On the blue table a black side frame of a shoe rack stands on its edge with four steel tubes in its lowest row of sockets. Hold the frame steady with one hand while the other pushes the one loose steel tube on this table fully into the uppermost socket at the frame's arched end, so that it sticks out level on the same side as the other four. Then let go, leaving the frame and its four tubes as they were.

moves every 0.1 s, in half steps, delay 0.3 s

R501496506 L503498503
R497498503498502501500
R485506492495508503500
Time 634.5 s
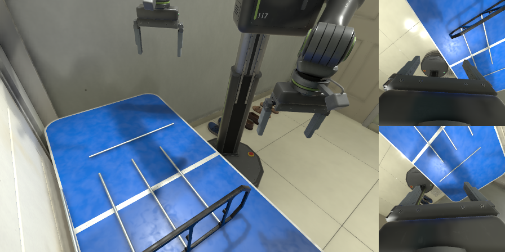C541 R480563407500600500400500504110e451474465 L562584341500600500400500504110e600551400

R462516479488518505500
R437524464482530508500
R411534458475542510500
R388544461472552514500
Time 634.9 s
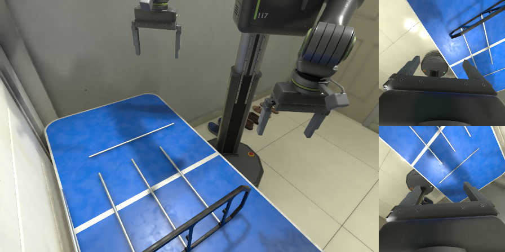C541 R477564405498600497400499508110e451474465 L562584341500600500400500504110e600551400

R373550472470558515500
R367552487469558517500
R370550502471556518500
R380548519475552517500
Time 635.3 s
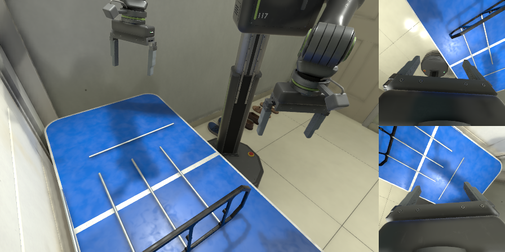C541 R456573395487597481409496541110e445487469 L562584341500600500400500503110e600551400

R400542530480542514500
R427530530485530511500
R458516523490520508500
R485504513
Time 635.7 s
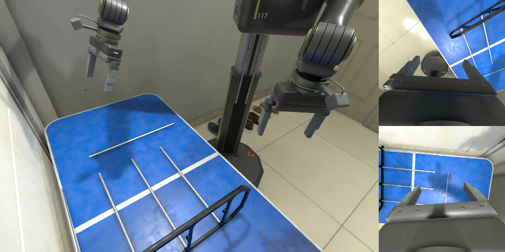C541 R429585395466590472433498574110e442502476 L562584341500600500400500503110e600551400

hold
hold
hold
hold
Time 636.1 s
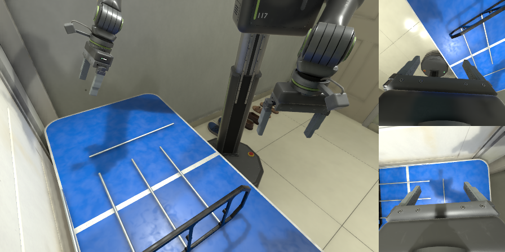C541 R421589398459587471443500582110e442507479 L562584341500600500400500503110e600551400

hold
hold
R504492509
hold
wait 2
